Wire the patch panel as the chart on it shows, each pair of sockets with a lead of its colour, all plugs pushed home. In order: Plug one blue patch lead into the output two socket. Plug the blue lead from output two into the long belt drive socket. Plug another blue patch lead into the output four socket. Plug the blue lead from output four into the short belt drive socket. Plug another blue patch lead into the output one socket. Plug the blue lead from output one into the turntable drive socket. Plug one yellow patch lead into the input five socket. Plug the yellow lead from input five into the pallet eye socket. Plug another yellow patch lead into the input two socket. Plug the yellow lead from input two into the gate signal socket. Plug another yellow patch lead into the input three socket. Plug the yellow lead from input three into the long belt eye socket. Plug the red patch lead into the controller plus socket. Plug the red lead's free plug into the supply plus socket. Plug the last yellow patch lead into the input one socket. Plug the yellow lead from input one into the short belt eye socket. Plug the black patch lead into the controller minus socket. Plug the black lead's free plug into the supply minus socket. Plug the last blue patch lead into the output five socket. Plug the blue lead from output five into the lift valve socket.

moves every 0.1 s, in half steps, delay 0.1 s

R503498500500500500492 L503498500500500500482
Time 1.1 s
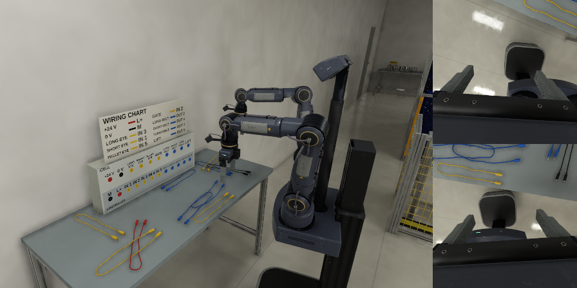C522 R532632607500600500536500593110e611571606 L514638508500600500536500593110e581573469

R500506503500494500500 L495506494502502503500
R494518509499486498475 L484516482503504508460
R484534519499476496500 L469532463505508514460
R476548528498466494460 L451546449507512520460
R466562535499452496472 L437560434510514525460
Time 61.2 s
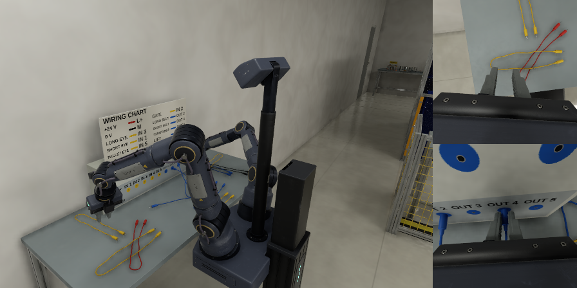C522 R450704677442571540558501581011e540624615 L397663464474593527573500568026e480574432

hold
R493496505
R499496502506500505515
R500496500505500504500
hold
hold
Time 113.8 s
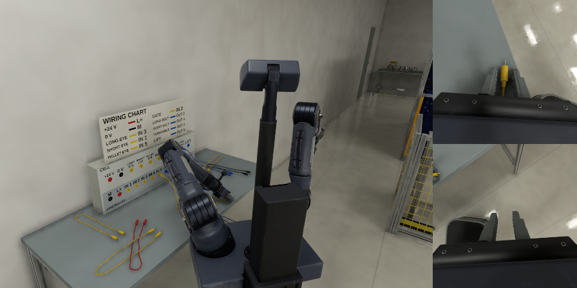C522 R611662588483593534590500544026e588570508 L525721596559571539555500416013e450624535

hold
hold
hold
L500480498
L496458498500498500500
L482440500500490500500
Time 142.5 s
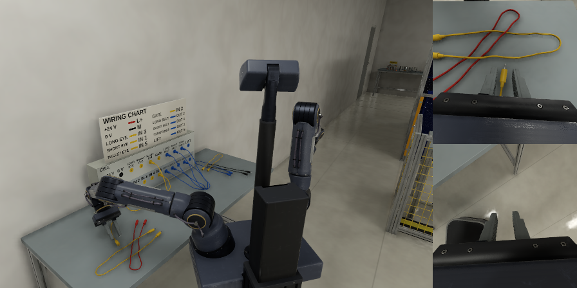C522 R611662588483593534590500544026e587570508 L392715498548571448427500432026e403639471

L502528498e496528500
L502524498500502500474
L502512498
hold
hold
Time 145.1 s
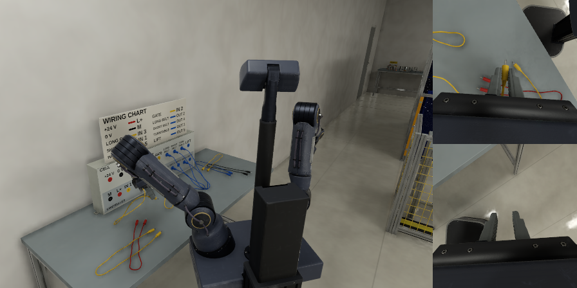C522 R611662588483593534590500544026e587570508 L432676529533593513538499407011e436585455

L546466566498436506500
L538474568500436502500
L534480572500436500500
L530488578502436498500
L524494582506436498500
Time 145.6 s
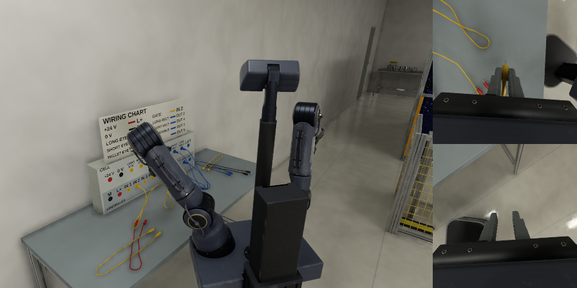C522 R611662588483593534590500544026e587570508 L442670547519595526582499442011e441581462

L516500584510436498500
L512504588512436496500
L506512588514438498500e484516562
L500518592518438500500
L494522594520440502500
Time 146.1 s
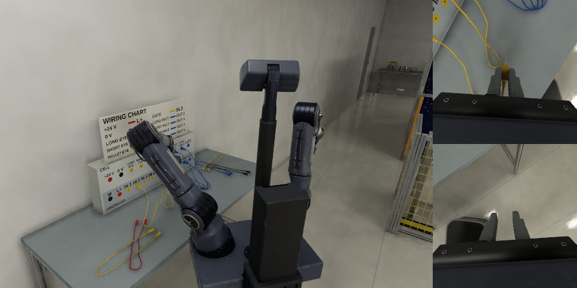C522 R611662588483593534590500544026e587570508 L446671570502591541600500494011e438585477

L490524594522440502500
L488526594522440506500
L486528594522440508500e536522608
L486526592520440510500e540532612
L482526590520440512500e546542614
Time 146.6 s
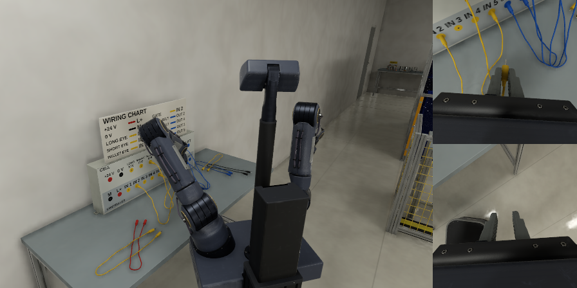C522 R611662588483593534590500544026e587570508 L444678592477583550591500541011e443588497

L478522588518444514500e548552612
L470518588516448516500e546562606
L456506576510460512500
L446496564506474508500
L448490546504486504500
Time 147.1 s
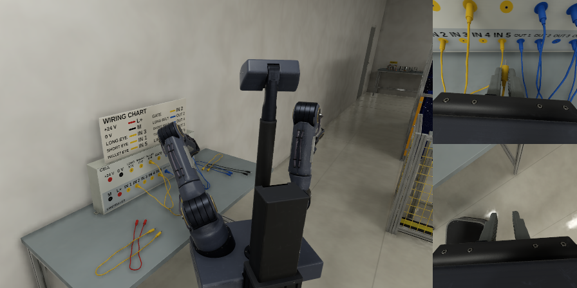C522 R611663588483593534590500544026e588570508 L436683617446572543562500579011e454603525

L460490528502492502500
L476492512
L486494506
hold
hold
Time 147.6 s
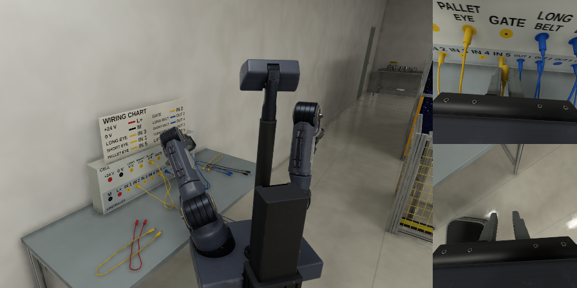C522 R611662588483593534590500544026e588570508 L429681623443571541558500582011e454607528

hold
hold
hold
L498500496
hold
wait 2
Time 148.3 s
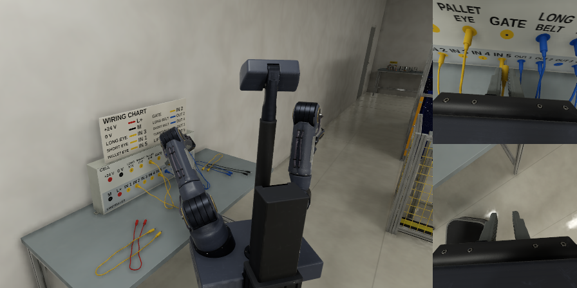C522 R611662588483593534590500544026e588570508 L429681623443571541558500582011e454607528

L490488502500500502500
L482478508
L474476514
L474482516
L474488514
L478492514502502502500
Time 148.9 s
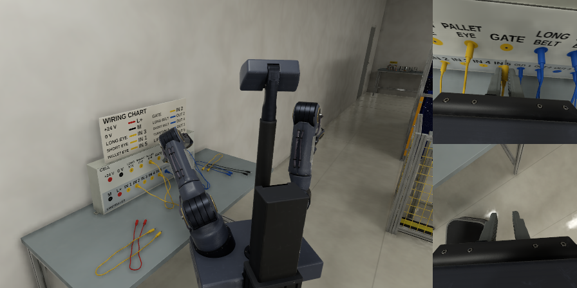C522 R611662588483593534590500544026e588570508 L424677626442571541558501582011e453608529

L484496510
L488498508
L488498506
L488498506
L486498508
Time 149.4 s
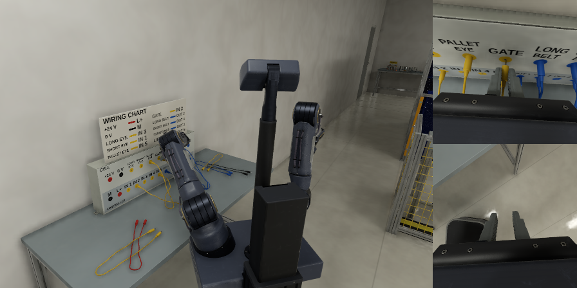C522 R611662588483593534590500544026e588570508 L420677629442570541558501581011e452611530

L484498510502500500500
L484498512502500502500
L482498512504500504500
L480498514
L478498514504502504500
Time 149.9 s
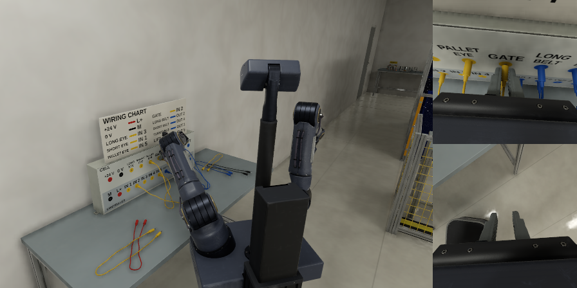C522 R611662588483593534590500544026e588570508 L417676631441570541558501582012e452614532

L482496510504502504500
hold
hold
L490498504
L496498500506500504514
hold
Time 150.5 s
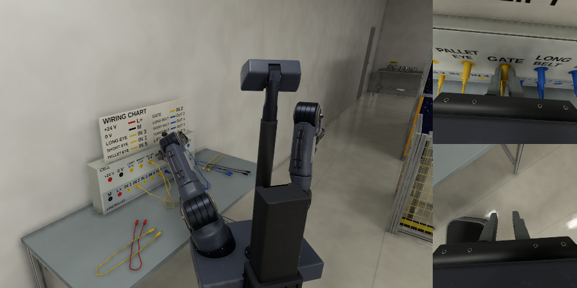C522 R611662588483593534590500544026e588570509 L417677631441569541558501581012e452613531

L496498500
hold
L502496494
L512484490
L522472482
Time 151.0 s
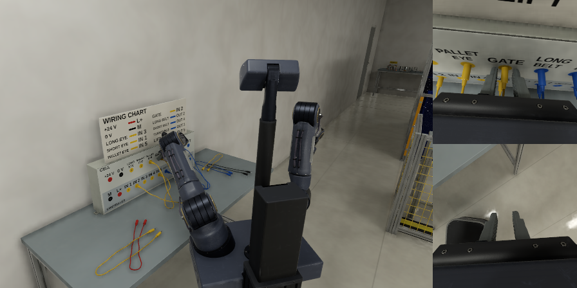C522 R611662588483593534590500544026e588570508 L417676631440568542558500582026e452612531

L540458470
L554454458498502498500e504452466
L554462450496510496500
L542476444494520492500
L524494440488532488500
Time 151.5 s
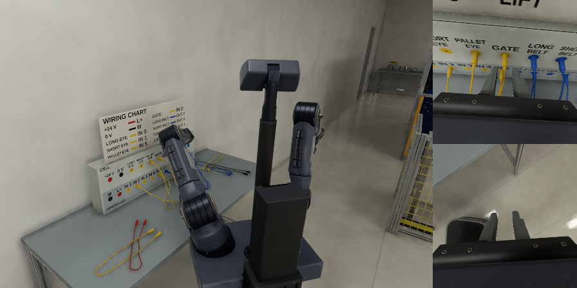C522 R611663588483593534590500544026e588570508 L427668623442569544560500580026e453602524

L512504436484542484500
L506512432482550484500
L506516428480556484500
L506516424476556486500
L504514424474558488500
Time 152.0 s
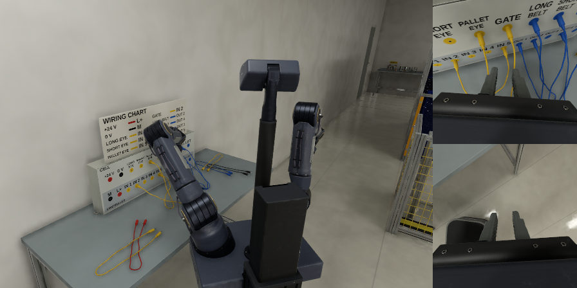C522 R611662588483593534590500544026e588570508 L431669605472582550588501548026e439593501

L502514422474558490500e446516442
L502516418472558492500e450520448
L500516414474560496500
L498516410476560498500
L492518402480560500500
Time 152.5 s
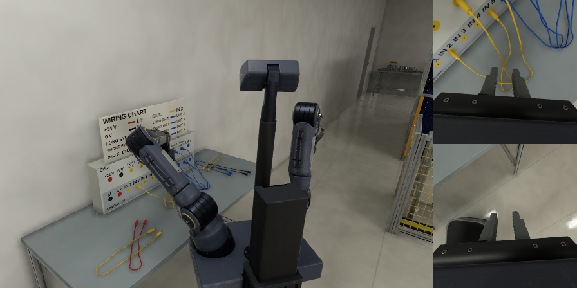C522 R611662588483593534590500544026e588570508 L432673585500593537600501498026e428595487

L488518396484562502500
L482520388492562500500
L476522378500564498500e484500408
L472522370506560494500e488502396
L470522368512558490500e492508392
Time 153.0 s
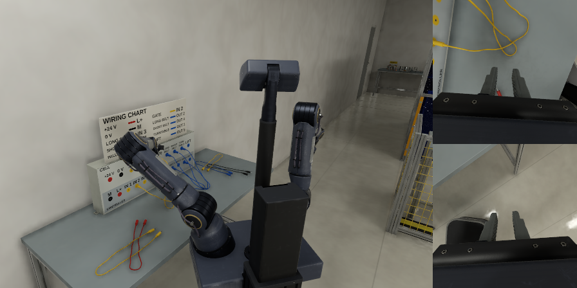C522 R611662588483593534590500544026e588570508 L427679557516595525584500446026e425595466

L470522374516552484500e490522392
L468522374520546478500e484542390
L466520376522540472500e478560394
L468518380522538468500e476572404
L470514396520532468500e478574424
